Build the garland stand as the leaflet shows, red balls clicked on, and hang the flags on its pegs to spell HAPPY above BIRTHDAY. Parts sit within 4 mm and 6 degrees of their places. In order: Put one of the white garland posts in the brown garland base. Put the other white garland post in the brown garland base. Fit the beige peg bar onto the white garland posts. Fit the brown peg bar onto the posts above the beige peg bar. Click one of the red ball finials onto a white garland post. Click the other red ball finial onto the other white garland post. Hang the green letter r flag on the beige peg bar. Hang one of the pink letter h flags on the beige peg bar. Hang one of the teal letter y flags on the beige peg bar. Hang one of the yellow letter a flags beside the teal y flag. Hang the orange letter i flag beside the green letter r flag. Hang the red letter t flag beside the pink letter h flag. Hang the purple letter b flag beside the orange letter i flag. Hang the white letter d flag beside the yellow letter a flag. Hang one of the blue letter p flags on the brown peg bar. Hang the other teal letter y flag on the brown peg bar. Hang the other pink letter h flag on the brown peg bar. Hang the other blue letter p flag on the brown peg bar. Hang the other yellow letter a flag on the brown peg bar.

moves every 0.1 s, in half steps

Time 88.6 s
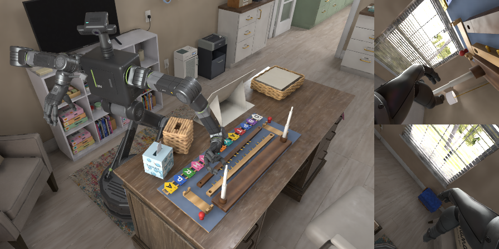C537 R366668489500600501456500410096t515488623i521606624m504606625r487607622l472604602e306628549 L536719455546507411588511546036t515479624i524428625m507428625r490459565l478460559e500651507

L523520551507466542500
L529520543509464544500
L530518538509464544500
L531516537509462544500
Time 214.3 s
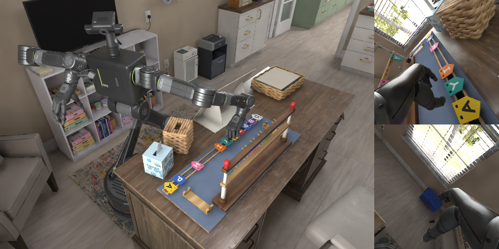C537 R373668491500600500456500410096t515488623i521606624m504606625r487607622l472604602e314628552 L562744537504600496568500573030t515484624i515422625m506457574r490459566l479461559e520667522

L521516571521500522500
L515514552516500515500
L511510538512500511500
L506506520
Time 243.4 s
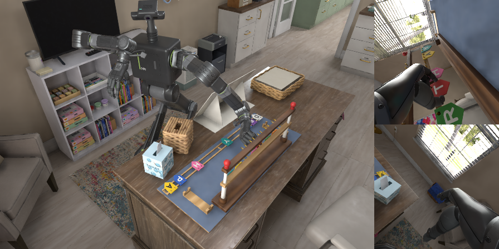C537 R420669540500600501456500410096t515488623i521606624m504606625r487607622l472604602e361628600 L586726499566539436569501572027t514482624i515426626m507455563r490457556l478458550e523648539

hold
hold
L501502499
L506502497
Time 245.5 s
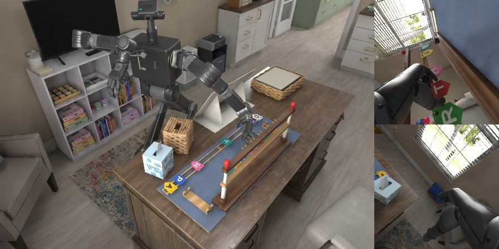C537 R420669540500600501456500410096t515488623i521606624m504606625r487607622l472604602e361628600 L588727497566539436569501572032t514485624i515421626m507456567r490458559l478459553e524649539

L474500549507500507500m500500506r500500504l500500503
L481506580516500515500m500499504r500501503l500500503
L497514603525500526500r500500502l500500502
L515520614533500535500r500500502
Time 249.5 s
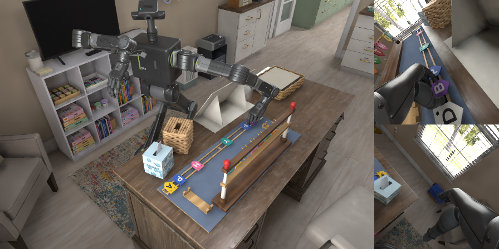C537 R421668540500600500456500410096t515488623i521606624m504606625r487607622l472604602e361628601 L600754586490599510570500572028t515483625i515424626m507456574r490460566l479461560e567666571

Lt501493499i501508499m500500499r500499498l500499498
Lt501489498i502512498m500500497r500500497l501500497
L499492499t500488498r500500497l501499497
L500474497499500499500t500487498i501512498m500500497r500500497l501499497
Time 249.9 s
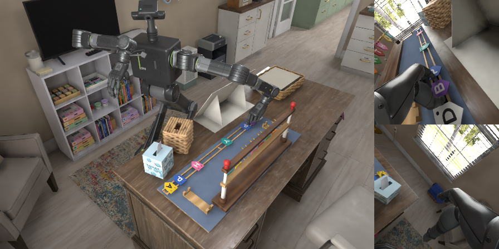C537 R421668540500600500456500410096t515488623i521606624m504606625r487607622l472604602e361628600 L600753586490599510569500572026t515482624i516426626m507456571r490460564l479461557e567666571

L502456486493500493500m500500497r500500497
L506446470484500482500t501488498m500500497r500500497l500500498
L511450453473500470500m500500497r500500497l500500498
L515460440466500463500
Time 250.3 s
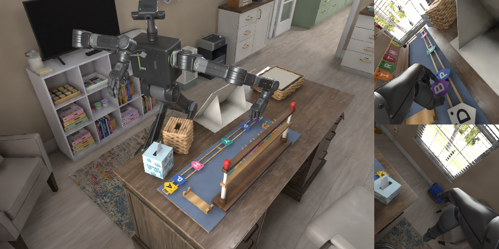C537 R421668540500600500456500410096t515488623i521606624m504606625r487607622l472604602e361628601 L601744581499600502569500572026t514482624i515426626m507456568r490460560l479460554e561663563

L517470431462500462500m500500497r500499497l500499498
L519474433462500462500
L519476433462500459500m500500497l500499498
L520476434462500459500m500499498r499499499
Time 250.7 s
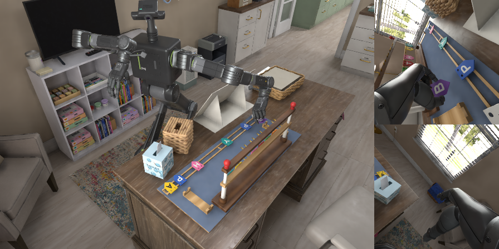C537 R421668540500600500456500410096t515488623i521606624m504606625r487607622l472604602e361628600 L607737564530591472569500572026t515482624i515426626m507456564r490459557l478459552e555659557

L517476434462500459500e481486482
L519476433462500459500e485490486
L519478433463500460500r500499499
L519482436462500462500
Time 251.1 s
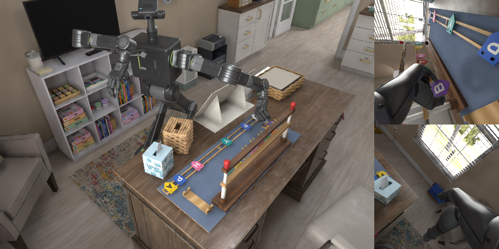C537 R421668540500600500456500410096t515488623i521606624m504606625r487607622l472604602e361627601 L612730549553568449569500572027t515482624i515426626m507455563r490458557l478459551e552656554

L515484446468500467500
L514486456473500473500
L510490466481500480500
L506494476487500485500
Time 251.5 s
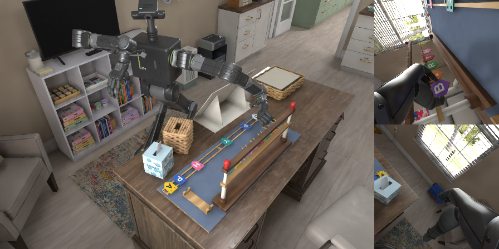C537 R421668540500600501456500410096t515488623i521606624m504606625r487607622l472604602e361628600 L616726538565545438569500572027t515482624i515426626m507455563r490458556l478459551e553655555

L502496486493500490500
L500498494496500496500
hold
hold
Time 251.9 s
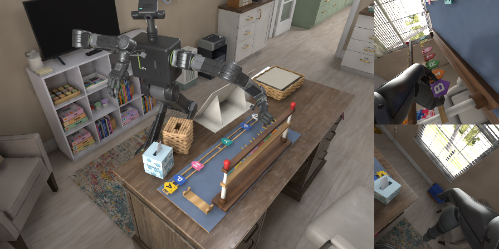C537 R421668540500600500456500410096t515488623i521606624m504606625r487607622l472604602e361628601 L617726536566539436569500572027t515482624i515426626m507455563r490458556l478459551e553655555

hold
L501502499
L504502496
L504502496
L504502496
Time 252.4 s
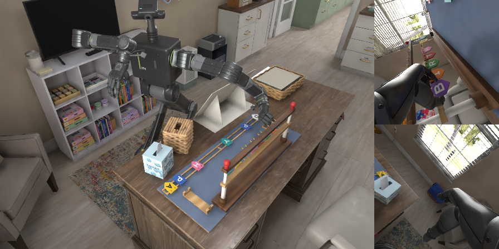C537 R421668540500600500456500410096t515488623i521606624m504606625r487607622l472604602e361628601 L617726536566540436569500572027t515482624i515426626m507455563r490458556l478459551e554655556

L503502497
L501502496
L501502496
L503502497
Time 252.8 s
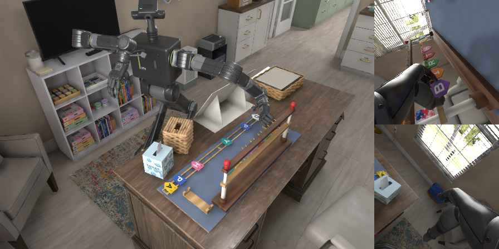C537 R421668540500600500456500410096t515488623i521606624m504606625r487607622l472604602e361628601 L618726535566540436569500572027t515482624i515426626m507455563r490458556l478459551e554656556

L503502497
L503502497
hold
hold
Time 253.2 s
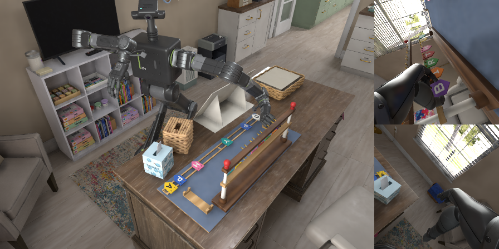C537 R421668540500600500456500410096t515488623i521606624m504606625r487607622l472604602e361628601 L619726534566540436569500572027t515482624i515426626m507455563r490458556l478459551e554656556

Lt502488499r500499500
hold
hold
hold
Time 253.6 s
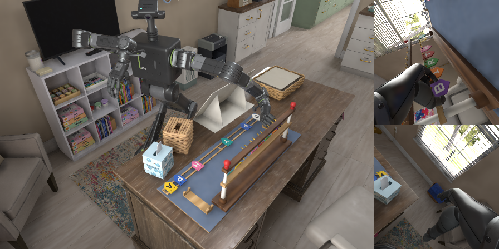C537 R421668540500600500456500410096t515488623i521606624m504606625r487607622l472604602e361628601 L619726534566540436569500572027t516482625i515426626m507455563r490457556l478459551e554656556

L503502497
L507502493499500501500
L507502493
L507504493
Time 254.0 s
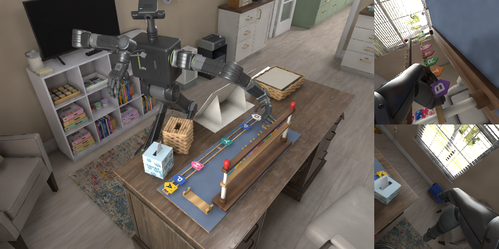C537 R421668540500600500456500410096t515488623i521606624m504606625r487607622l472604602e361628601 L621726533566540436569501572027t516482625i515426626m507455563r490457556l478459551e555656557

L505504494
L504504496
hold
hold
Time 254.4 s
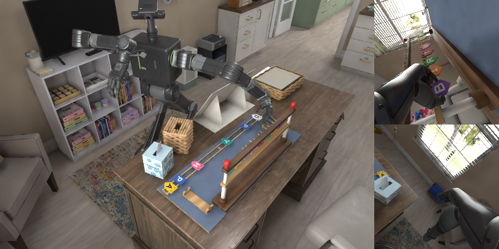C537 R421668540500600500456500410096t515488623i521606624m504606625r487607622l472604602e361628601 L622727532566540436569501572027t516482625i515426626m507455563r490457556l478459551e555656557

hold
Lt500494499i501506499
Lt500501500i500501500
Li500499500
Lt500501500i500498500
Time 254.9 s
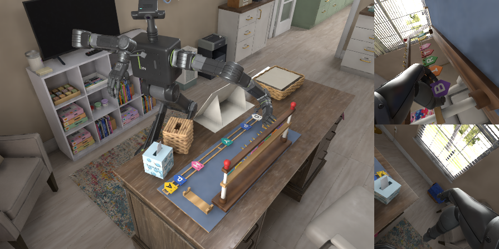C537 R421668540500600500456500410096t515488623i521606624m504606625r487607622l472604602e361628601 L622727532566540436569501572029t516484625i515425626m507455563r490457556l478459551e555656557

Lt500502500i500498500
Lt500503500i500497500
hold
Lt500501500m500501505r500502503l500500503
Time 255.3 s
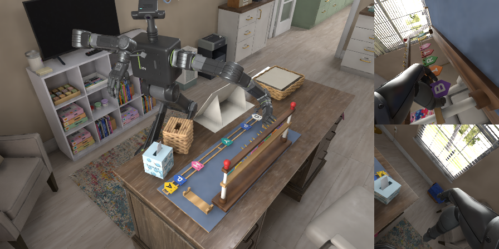C537 R421668540500600500456500410096t515488623i521606624m504606625r487607622l472604602e361628601 L622727532566540436569501572033t515486625i515422626m507455563r490457556l478459551e555656557

L493500507t500499500m500500506r500503504l500501503
L480498519m500500506r500502507l501502506
L471502541506500505500m500500506l500501503
L466506564516500515500r500500504l500500503
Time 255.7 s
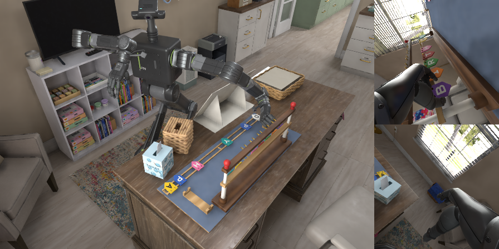C537 R421668540500600500456500410096t515488623i521606624m504606625r487607622l472604602e361628601 L618727536565542437569501572032t516485625i515421626m507456571r490460563l479460557e554656556

L472514580525500526500m500501503r500500502l500500502
L484520586533500535500r500500502
L495526588537500540500m499500501
L496526586538500541500l500500501
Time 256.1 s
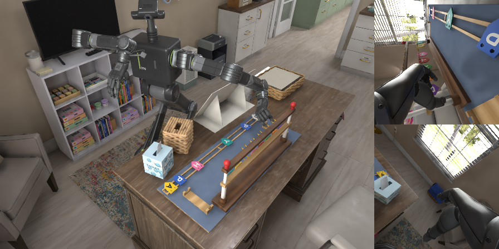C537 R420668540500600500456500410096t515488623i521606624m504606625r487607622l472604602e361628600 L614731554553568449569501572032t516485625i515421626m506456574r490460565l478460558e556657558

L496526586538500541500m500500501
L496526584540502539500
L498528585540502539500l501501501
L498528585538500541500
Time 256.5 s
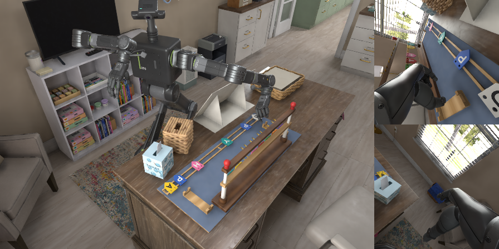C537 R421668540500600500456500410096t515488623i521606624m504606625r487607622l472604602e361628601 L613737570532589469570500572032t516485625i515421626m506456574r490460566l478460559e562661564

L496530581538500541500
L496530578538500538500
L497526571532500533500
L497520557527500527500
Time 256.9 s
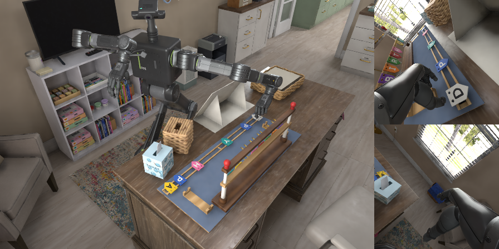C537 R421668540500600500456500410096t515488623i521606624m504606625r487607622l472604602e361628601 L612744590502600498569500572032t516485625i515421626m506456574r490460566l479461560e570665575

L497514541521500519500
L498512528515500514500
L498508517509500508500
hold
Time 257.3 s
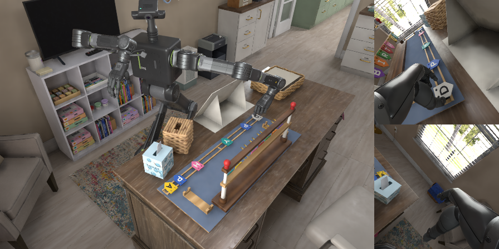C537 R421668540500600500456500410096t515488623i521606624m504606625r487607622l472604602e361628601 L611747597490599509569500572032t516485625i515421626m506456574r490460566l479461560e573667582

hold
L497500500
hold
L497508500
L496518499501500501500
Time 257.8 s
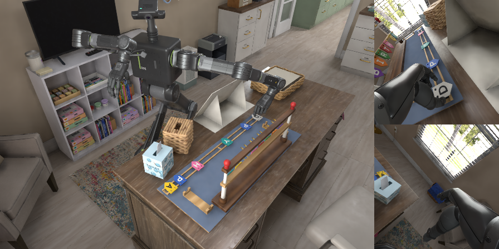C537 R421668540500600500456500410096t515488623i521606624m504606625r487607622l472604602e361628601 L611748598490599510569500572032t516485625i515421626m506456574r490460566l479461560e573668583

L496526499
L496528499
L496524499
L496520499
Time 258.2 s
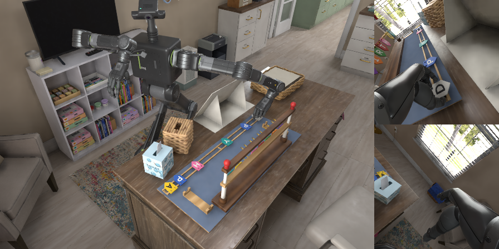C537 R421668540500600500456500410096t515488623i521606624m504606625r487607622l472604602e361628601 L611753598490599510569500572032t516485625i515421626m506456574r490460566l479461560e574669585

L494514495
L493508493
L493504493t499499500
hold
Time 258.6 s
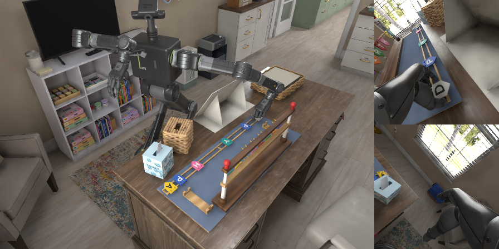C537 R421668540500600500456500410096t515488623i521606624m504606625r487607622l472604602e361628601 L610754597490599511569499572034t515488625i515421626m506456574r490460566l479461560e574669585

Lt499496500
Lt499496499
Lt499495499
hold
hold
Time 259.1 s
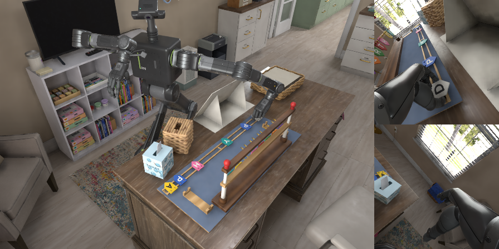C537 R421668540500600500456500410096t515488623i521606624m504606625r487607622l472604602e361628600 L610754597490599511569499572032t515485624i515421626m506456574r490460566l479461560e574669585

Lt500495500i500505500
hold
Li500506500
Lt500499500i500502499
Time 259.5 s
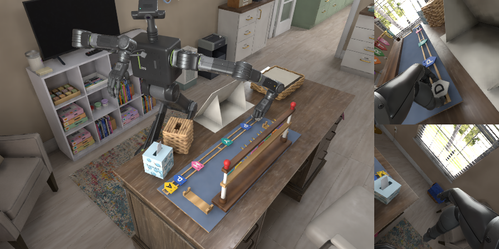C537 R421668540500600500456500410096t515488623i521606624m504606625r487607622l472604602e361628600 L610754597490599510569499572028t515484624i515425626m506456574r490460566l479461560e574669585

Lt500495500i500506499m500500499l500500499
Lt500490499i501509498m500500497r500500497l500500497
Lt501487498i502511498l501500497
Lm500500497r500500497
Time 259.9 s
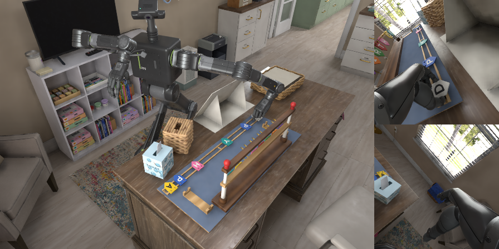C537 R421668540500600500456500410096t515488623i521606624m504606625r487607622l472604602e361628600 L610754597490599510570499572027t515484624i515427625m506456572r490460564l479461557e574669585

L497492497m500500497r500500497l501499497
L497474494497500500500i501511498m500500497
L488458478494500495500m500500497r500500497l500500498
L472450447488500486500m500500497r500500497l500500498
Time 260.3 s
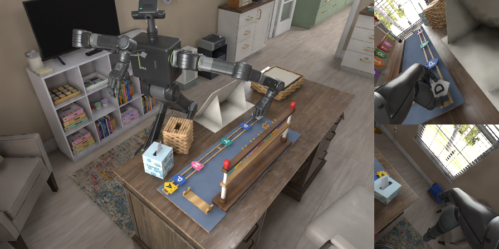C537 R421668540500600500456500410096t515488623i521606624m504606625r487607622l472604602e361628601 L610750596490599509569500572027t515483624i516427625m506456569r490460561l479460555e572667580

L458456415482500481500e438478396
L450470394478500477500m500500497r500499498l500499498e428478395
L447480389475500474500
L447482386473500473500
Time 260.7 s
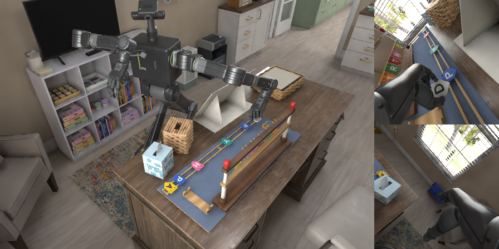C537 R420668540500600501456500410096t515488623i521606624m504606625r487607622l472604602e361628601 L600742574508599493569500572027t515483624i516427625m507456565r490459558l479460552e558662559

L449484387473500473500m500499498r499499499l500499499
L447482386475500474500
L446482388475500474500
L446484388473500473500r500499499l500499499
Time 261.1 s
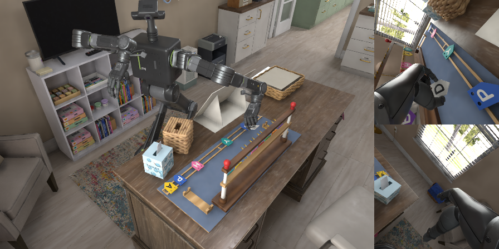C537 R421668540500600500456500410096t515488623i521606624m504606625r487607622l472604602e361628600 L590737549527593475569499572027t515483624i516427625m507455563r490459557l478459551e541653546

L447486389473500473500
L447484386473500473500e417464469
L449484387475500474500e420472475
L449484387473500473500e421478479
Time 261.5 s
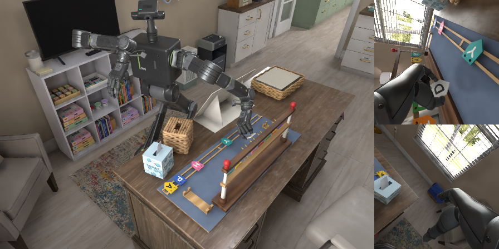C537 R420669540500600501456500410096t515488623i521606624m504606625r487607622l472604602e361628600 L581734528542582461569499573027t515483624i516427625m507455563r490458556l478458551e524646540

L449486387473500473500e423480483
L449486387473500473500
L449486390473500473500
L452486396475500474500
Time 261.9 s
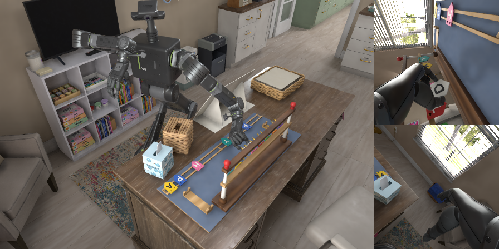C537 R420668540500600501456500410096t515488623i521606624m504606625r487607622l472604602e361628600 L570730500558560446569500573027t515483624i516427625m507455563r490458556l478458551e508644536

L458488407479500478500
L464490424482502481500
L475494444487502485500
L478494456488500489500e484502499
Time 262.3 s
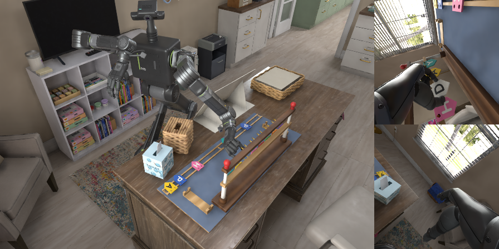C537 R420669540500600501456500410096t515488623i521606624m504606625r487607622l472604602e361628600 L563727483565545439569499573027t515483624i516427625m507455563r490458556l478458551e498648535

L485494469491500492500e500488503
hold
L500500500
hold
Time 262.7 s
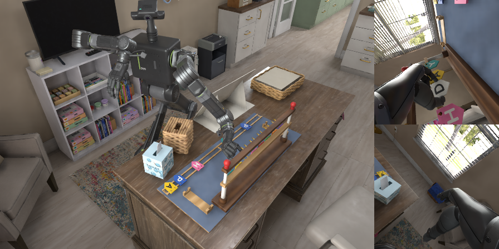C537 R420669540500600501456500410096t515488623i521606624m504606625r487607622l472604602e361628600 L561726479567540437569500573027t515483624i516427625m507455563r490458556l478458551e498647535

hold
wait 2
L500502506
hold
hold
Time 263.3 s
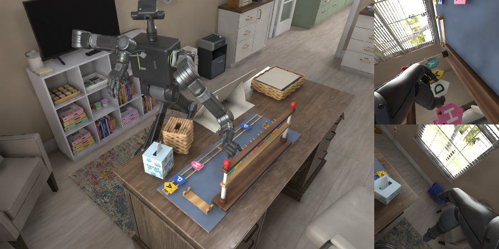C537 R420669540500600501456500410096t515488623i521606624m504606625r487607622l472604602e361628600 L561726479567540437569500573027t515483624i516427625m507455563r490458556l478458551e499647535

hold
L501502501497498497500t502488498i500510498r500499500e517482505
L503504500e533472509
L504504498497498497500e531480507
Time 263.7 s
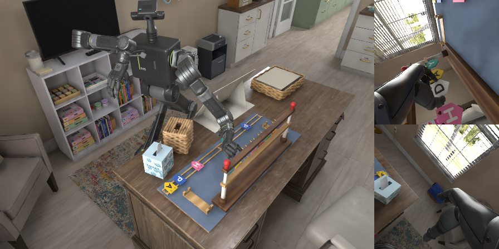C537 R420669540500600501456500410096t515488623i521606624m504606625r487607622l472604602e361628600 L562727479568538437568500573027t516483624i515427625m507455563r490457556l478458551e502645536

L503502497
L503500497
L503500497
L504500498
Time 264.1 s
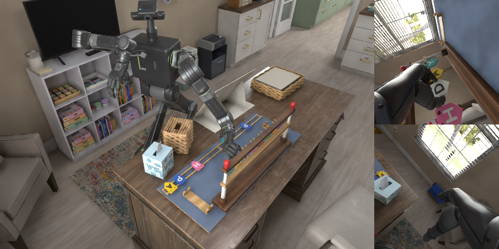C537 R420668540500600501456500410096t515488623i521606624m504606625r487607622l472604602e361628600 L562727478568538437568500574027t517482624i514426625m507455563r490457556l478458551e504645536

L504502498t499488499i502511499
L504502498
L501502499
L500500500
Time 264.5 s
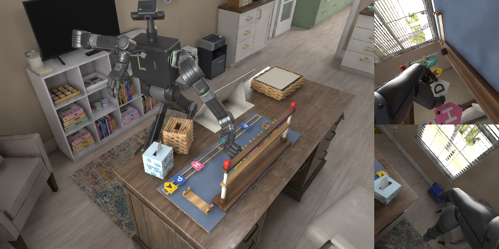C537 R420669540500600501456500410096t515488623i521606624m504606625r487607622l472604602e361628600 L563727477568538437568500573027t515482625i515426626m507455563r490457556l478458551e505645536

Lt501493499i501509499
Lt500496499i500506499m500500501l501501501
Lm500500502r500501502l501501502
Lm500501503
